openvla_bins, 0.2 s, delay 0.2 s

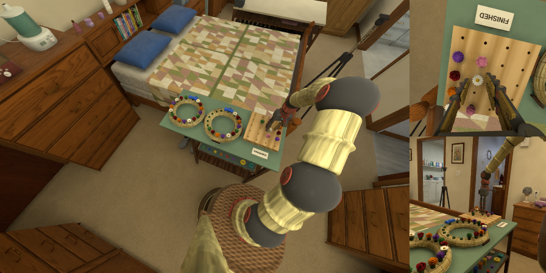R 471 -61 964, 0 45 89, -99 -14 7, 42. Base. Camera 1717, 0 -45 -89

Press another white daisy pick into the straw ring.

128 129 131 128 128 128 81 128 128 128
